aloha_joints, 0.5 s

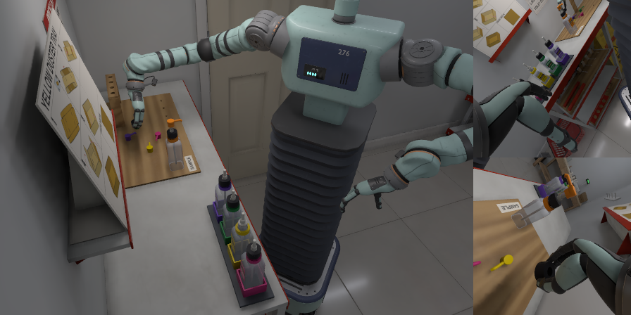R joints -23 57 31 84 119 -82 -65, 278 -612 145, 23 -20 -95, 66 75 0, 28, tips 13 16 104, 17 57 105, 3 55 106. L joints 66 85 -91 131 79 -30 13, 337 209 183, 0 0 -100, -50 87 0, 81, tips 13 10 103, 18 -89 104, 3 -90 105. Torso joints 401. Base. Camera 1042 192 879, -68 -34 -65, -46 89 1
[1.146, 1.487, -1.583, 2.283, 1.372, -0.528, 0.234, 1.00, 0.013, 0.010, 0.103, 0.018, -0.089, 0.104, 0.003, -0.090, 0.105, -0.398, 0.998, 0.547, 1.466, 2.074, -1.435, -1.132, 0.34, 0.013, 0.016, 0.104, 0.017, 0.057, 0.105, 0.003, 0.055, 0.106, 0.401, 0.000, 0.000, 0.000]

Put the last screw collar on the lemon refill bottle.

[1.146, 1.487, -1.584, 2.283, 1.373, -0.527, 0.232, 1.00, 0.013, 0.010, 0.103, 0.018, -0.089, 0.104, 0.003, -0.090, 0.105, -0.161, 1.075, 0.305, 1.576, 2.064, -1.455, -1.009, 0.16, 0.015, 0.034, 0.100, 0.017, 0.048, 0.102, 0.004, 0.049, 0.103, 0.401, 0.000, 0.000, 0.000]
